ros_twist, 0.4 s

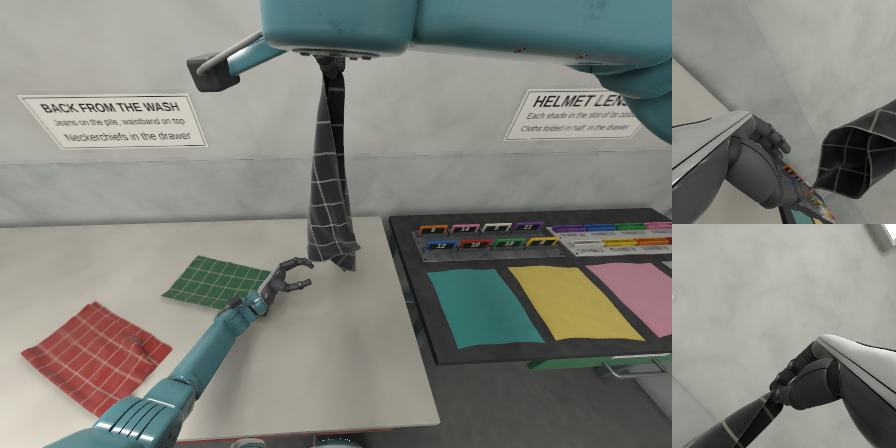R 465 8 1454, 70 -8 -71, 71 10 70, 0, tips 14 42 125, 21 50 126, 2 46 124. L 498 79 974, 2 -98 21, -100 -2 0, 44, tips 15 -17 124, 21 -76 125, 4 -76 125. Base. Head 0 42. Camera 115 0 1501, 74 0 -67, 0 -100 0

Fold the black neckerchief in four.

right_twist: {linear: {x: 0.000, y: 0.000, z: 0.000}, angular: {x: 0.00, y: 0.00, z: 0.00}}
right_gripper: {position: 0.000}
right_thumb: {thumb_x: 0.000, thumb_y: 0.000, thumb_z: 0.000}
right_index: {index_x: 0.000, index_y: 0.000, index_z: 0.000}
right_middle: {middle_x: 0.000, middle_y: 0.000, middle_z: 0.000}
left_twist: {linear: {x: 0.014, y: -0.069, z: 0.016}, angular: {x: 0.00, y: 0.00, z: -0.07}}
left_gripper: {position: 0.043}
left_thumb: {thumb_x: 0.000, thumb_y: -0.003, thumb_z: 0.000}
left_index: {index_x: 0.000, index_y: 0.003, index_z: 0.000}
left_middle: {middle_x: 0.000, middle_y: 0.000, middle_z: 0.000}
cmd_vel: {linear: {x: 0.000, y: 0.000}, angular: {z: 0.000}}
head: {pan: 0.00, tilt: 0.00}
